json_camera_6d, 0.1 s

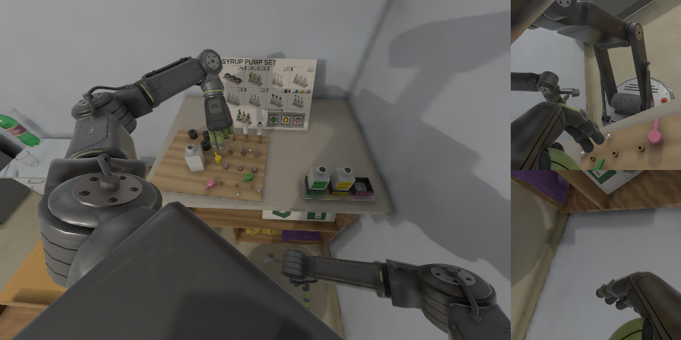R 196 399 622, 23 95 23, 59 -32 74, 96, tips 15 -12 123, 21 106 124, 4 106 125, -13 107 122, -28 104 102. L -126 -99 628, 0 60 80, -23 -78 58, 46, tips 15 -16 124, 24 -78 125, 6 -77 125, -10 -40 66, -21 -39 59. Base. Head 37 53. Camera 1423, 0 -60 -80
{"right": {"position": [0.196, 0.399, 0.622], "rotation": [-0.778, 0.036, 0.627, 0.585, -0.322, 0.744], "gripper": 0.096, "thumb": [0.015, -0.012, 0.123], "index": [0.021, 0.106, 0.124], "middle": [0.004, 0.106, 0.125], "ring": [-0.013, 0.107, 0.122], "little": [-0.028, 0.104, 0.102]}, "left": {"position": [-0.126, -0.099, 0.628], "rotation": [-0.974, 0.179, -0.136, -0.225, -0.781, 0.583], "gripper": 0.046, "thumb": [0.015, -0.016, 0.124], "index": [0.024, -0.078, 0.125], "middle": [0.006, -0.077, 0.125], "ring": [-0.010, -0.040, 0.066], "little": [-0.021, -0.039, 0.059]}, "base": [0.000, 0.000, 0.000], "head": [0.653, 0.929]}

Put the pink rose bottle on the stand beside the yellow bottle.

{"right": {"position": [0.196, 0.399, 0.622], "rotation": [-0.778, 0.036, 0.627, 0.585, -0.322, 0.744], "gripper": 0.096, "thumb": [0.015, -0.012, 0.123], "index": [0.021, 0.106, 0.124], "middle": [0.004, 0.106, 0.125], "ring": [-0.013, 0.107, 0.122], "little": [-0.028, 0.104, 0.102]}, "left": {"position": [-0.189, -0.108, 0.641], "rotation": [-0.974, 0.175, -0.141, -0.225, -0.781, 0.583], "gripper": 0.046, "thumb": [0.015, -0.016, 0.124], "index": [0.023, -0.078, 0.125], "middle": [0.006, -0.077, 0.125], "ring": [-0.010, -0.040, 0.065], "little": [-0.021, -0.039, 0.059]}, "base": [0.000, 0.000, 0.000], "head": [0.652, 0.929]}
